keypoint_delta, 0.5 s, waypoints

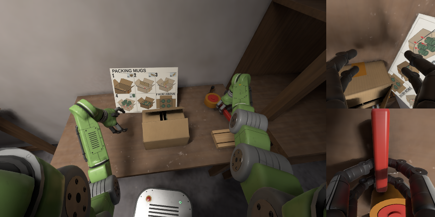R 414 689 529, 0 100 3, -96 1 -29, 15, tips 19 -14 145, 18 17 146, -18 16 146, -18 -15 146. L -237 611 382, 27 89 38, -23 -32 92, 87, tips 18 51 147, 18 -51 147, -18 -51 147, -18 51 146. Base. Head 5 52. Camera 722, 0 79 61, 100 0 0

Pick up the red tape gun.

R482461472535480558565491567t500529483i500458472m500459473r500541473 L500500499501501497499498505t500500500i500500500m500500500r500500500 B500500500 E500500
